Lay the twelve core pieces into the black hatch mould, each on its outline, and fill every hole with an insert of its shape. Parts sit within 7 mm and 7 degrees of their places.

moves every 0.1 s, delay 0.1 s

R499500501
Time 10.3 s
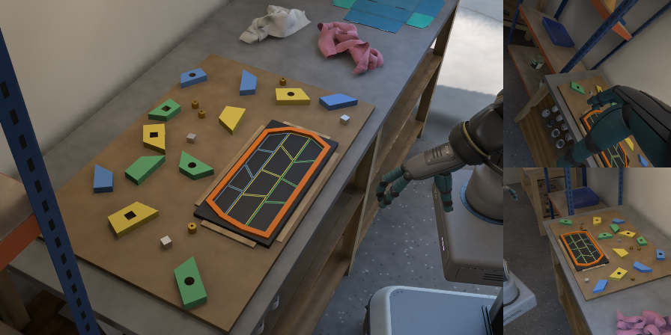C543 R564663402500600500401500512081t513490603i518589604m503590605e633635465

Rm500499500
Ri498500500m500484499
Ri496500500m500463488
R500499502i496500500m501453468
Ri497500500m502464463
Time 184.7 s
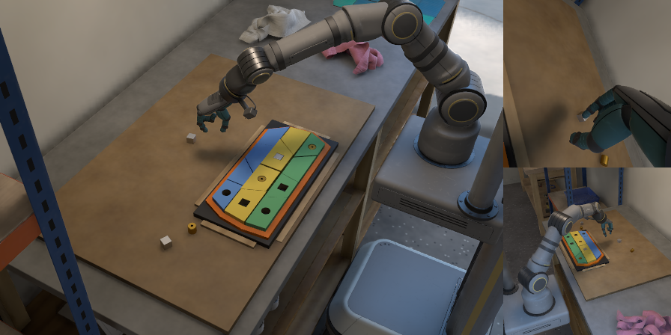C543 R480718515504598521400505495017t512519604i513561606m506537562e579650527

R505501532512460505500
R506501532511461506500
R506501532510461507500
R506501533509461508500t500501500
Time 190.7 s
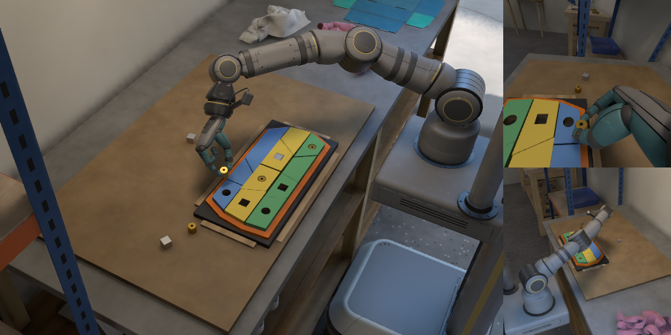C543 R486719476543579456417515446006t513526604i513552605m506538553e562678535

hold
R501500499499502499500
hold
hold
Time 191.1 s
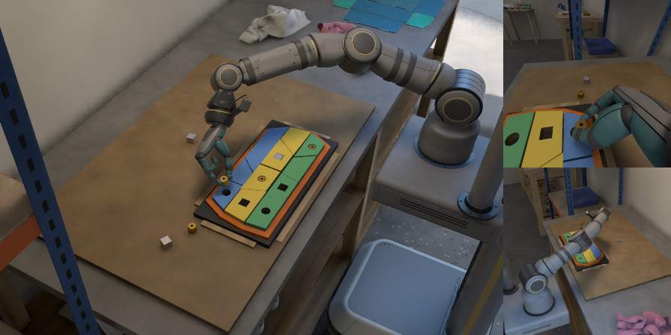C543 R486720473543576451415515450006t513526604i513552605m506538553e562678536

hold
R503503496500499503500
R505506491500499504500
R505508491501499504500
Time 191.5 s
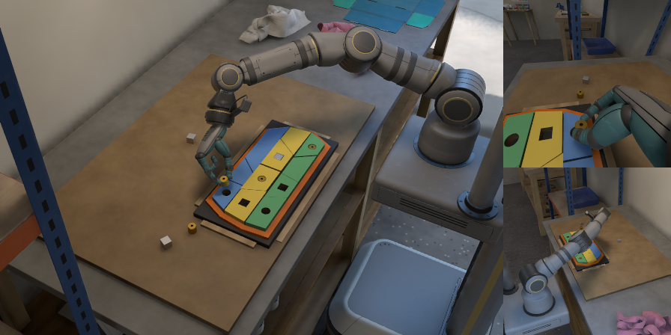C543 R487721472542576451415514450006t513526604i513552605m506538553e563677537

R503507495
R501505499
R500504500
R500502500499500500500
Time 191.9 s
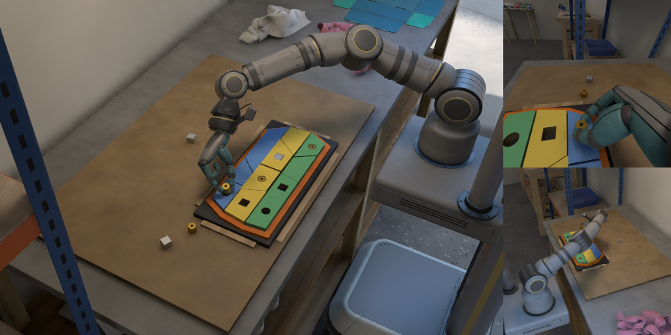C543 R487723470540578452415512449006t513526604i513552605m506538553e563677537

R500501499497500501500
R500501500492500502500e500511512
R501502502488500503500
R501503505486500503500
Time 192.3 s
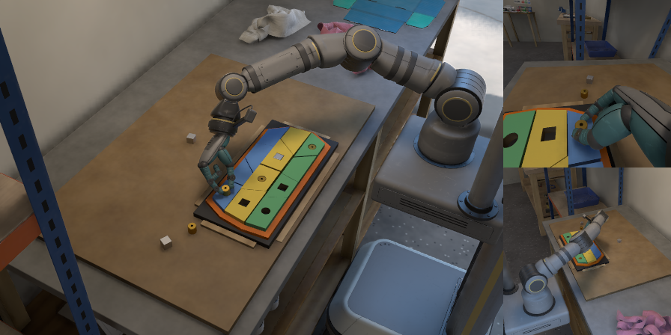C543 R487724470539576448415508449006t513526604i513552605m506538553e563680540

R501503506487500503500
R501503504491500502500
R501503503
hold
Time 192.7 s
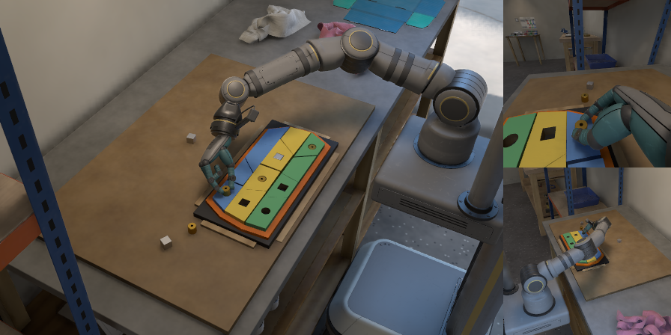C543 R487725471537569438414499448006t513526604i513552605m506538553e564685545

hold
hold
Rt500507499i501492498
Rt500502499i500497499
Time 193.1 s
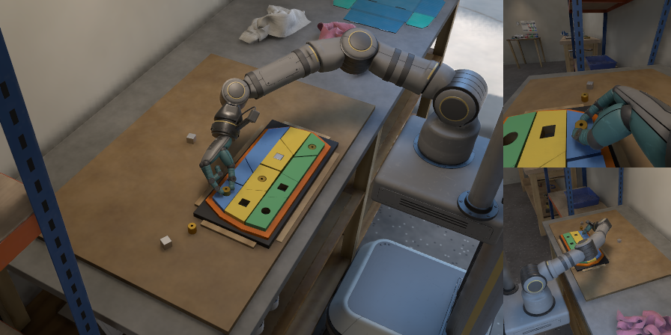C543 R488726471537569437414498448007t513526604i513552605m506538553e564685545

Rt500499500i500501500
hold
Rt500499500i500502500
Rt500498500i500502500
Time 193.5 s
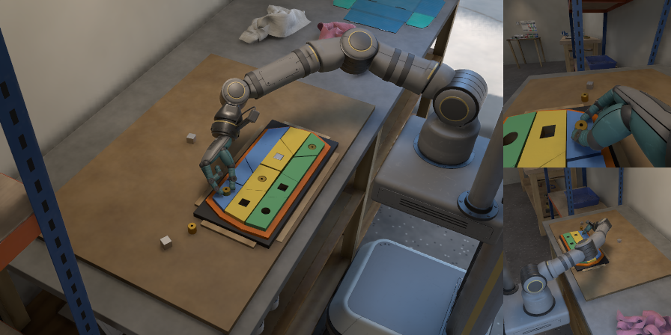C543 R488726471537569437414498448009t513524604i513553606m506538553e564685545

Rt500496500i500504500
Rt500498500i500504500m500500503
Rm500498506
Rt500499500m500498506
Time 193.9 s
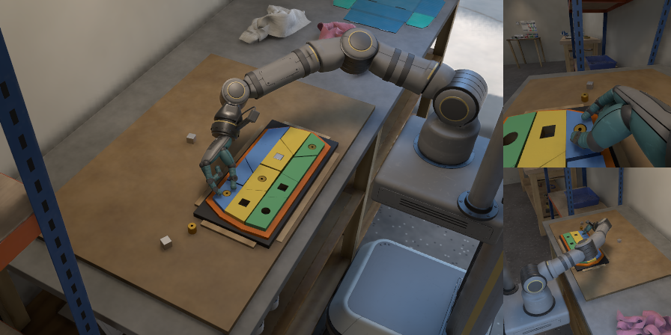C543 R488726471537569437414498448013t513521604i513558606m506538555e564685545

R500499501t500498501i500502500m500499506
R499496505502502501500m500500502
R496493511504505503500t500498500m500500502
R493488522509511505500m499500502
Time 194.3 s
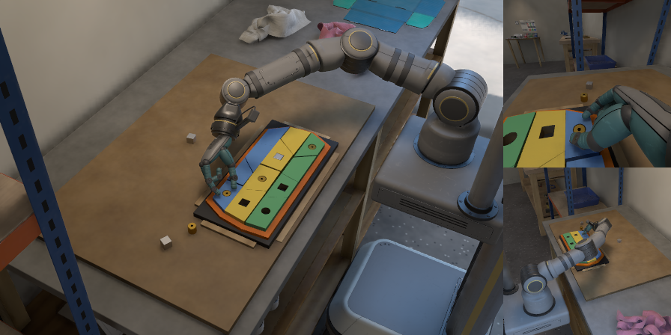C543 R487725472535571438413498450016t512519605i513559606m506536560e564683546

R489485532513516506500
R485483542518521507500
R482484547521524507500
R480487550523525506500
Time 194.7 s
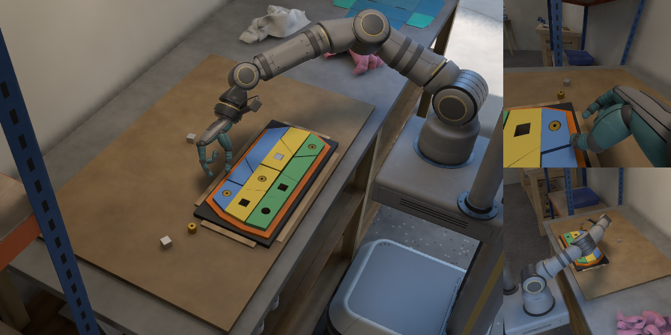C543 R482720485516583447405499470017t512519604i513560606m505536562e571669547

R479491550523526504500
R479496550524526502500
R478499550524526501500
R478502549524525499500
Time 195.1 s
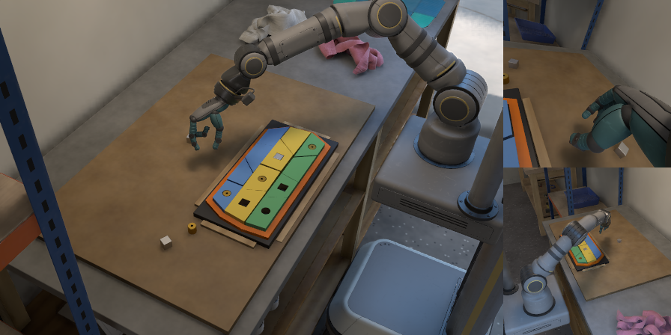C543 R474719503500595470400500501017t512519604i513560606m505536562e575658537

R479505547523524497500
R482507540520521496500
R485508532516517497500
R490507521511512498500
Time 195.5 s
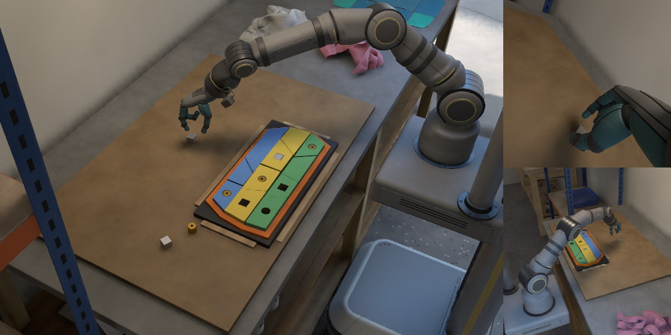C543 R467721518498600494403500526017t512519604i513560606m505536562e570660527

R494506513507507498500
hold
R500502503
hold
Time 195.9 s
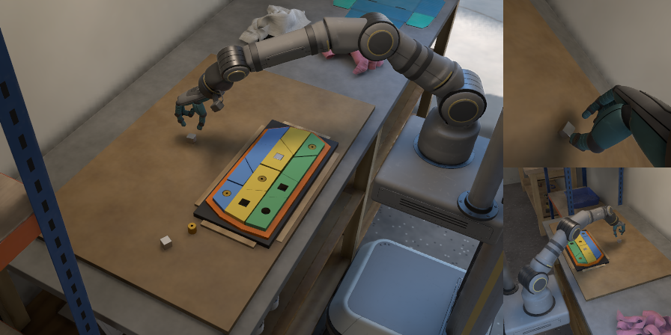C543 R465723522500600500405500532017t512519604i513560606m505536562e568663525

hold
hold
R500504500
R500508501
R499513501
